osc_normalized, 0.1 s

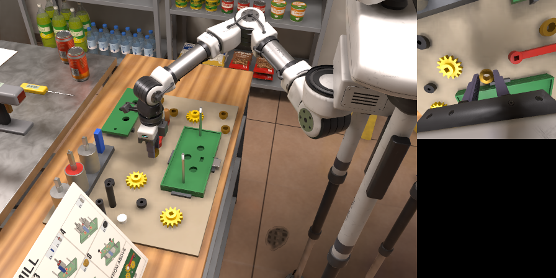R 706 4 65, 1 0 -100, 0 -100 0, 30. Base. Camera 372 836 938, 14 -72 -68, -98 -22 3

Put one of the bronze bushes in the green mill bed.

[-0.136, -0.040, 0.027, 0.000, 0.000, 0.000, 1.00, 0.000, 0.000, 0.000]
